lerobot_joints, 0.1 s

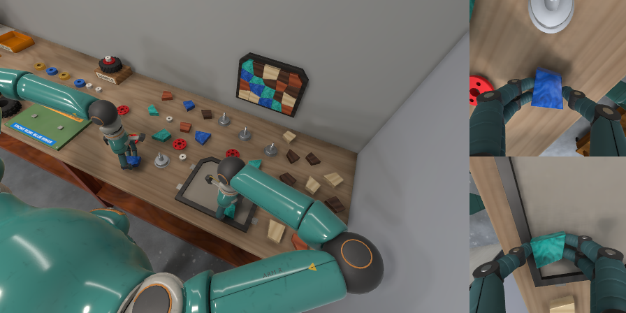R joints 108 82 -88 132 95 -75 80, 373 -219 912, 1 1 -100, 99 -12 1, 43, tips 0 -30 146, 12 31 147, -12 29 147. L joints 108 74 -86 129 -85 76 -70, 386 179 910, 1 -1 -100, -84 -54 0, 38, tips 0 28 145, 12 -26 146, -12 -29 147. Torso joints 435. Base. Camera 98 -313 1610, 55 18 -81, 41 -91 7
{"right_j1.pos": 108.0, "right_j2.pos": 82.1, "right_j3.pos": -88.4, "right_j4.pos": 132.4, "right_j5.pos": 95.4, "right_j6.pos": -75.0, "right_j7.pos": 79.7, "right_grip.pos": 34, "right_thumb_x.pos": 0.0, "right_thumb_y.pos": -30.2, "right_thumb_z.pos": 145.6, "right_index_x.pos": 11.5, "right_index_y.pos": 31.1, "right_index_z.pos": 146.7, "right_middle_x.pos": -11.5, "right_middle_y.pos": 28.6, "right_middle_z.pos": 146.6, "left_j1.pos": 107.7, "left_j2.pos": 74.1, "left_j3.pos": -86.4, "left_j4.pos": 128.8, "left_j5.pos": -84.9, "left_j6.pos": 75.8, "left_j7.pos": -70.2, "left_grip.pos": 30, "left_thumb_x.pos": 0.0, "left_thumb_y.pos": 27.7, "left_thumb_z.pos": 145.3, "left_index_x.pos": 11.5, "left_index_y.pos": -25.6, "left_index_z.pos": 146.4, "left_middle_x.pos": -11.5, "left_middle_y.pos": -28.6, "left_middle_z.pos": 146.8, "t1.pos": 434.9, "forward.pos": 0.0, "left.pos": 0.0, "turn_left.pos": 0.0}

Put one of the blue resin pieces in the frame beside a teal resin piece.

{"right_j1.pos": 108.0, "right_j2.pos": 82.1, "right_j3.pos": -88.4, "right_j4.pos": 132.4, "right_j5.pos": 95.4, "right_j6.pos": -75.0, "right_j7.pos": 79.6, "right_grip.pos": 37, "right_thumb_x.pos": 0.0, "right_thumb_y.pos": -32.7, "right_thumb_z.pos": 145.6, "right_index_x.pos": 11.5, "right_index_y.pos": 33.7, "right_index_z.pos": 146.7, "right_middle_x.pos": -11.5, "right_middle_y.pos": 31.1, "right_middle_z.pos": 146.6, "left_j1.pos": 110.9, "left_j2.pos": 74.2, "left_j3.pos": -84.8, "left_j4.pos": 128.6, "left_j5.pos": -81.0, "left_j6.pos": 78.1, "left_j7.pos": -62.5, "left_grip.pos": 18, "left_thumb_x.pos": 0.0, "left_thumb_y.pos": 17.1, "left_thumb_z.pos": 142.4, "left_index_x.pos": 11.5, "left_index_y.pos": -16.6, "left_index_z.pos": 144.4, "left_middle_x.pos": -11.5, "left_middle_y.pos": -19.4, "left_middle_z.pos": 144.7, "t1.pos": 435.2, "forward.pos": -0.2, "left.pos": 0.0, "turn_left.pos": 0.0}
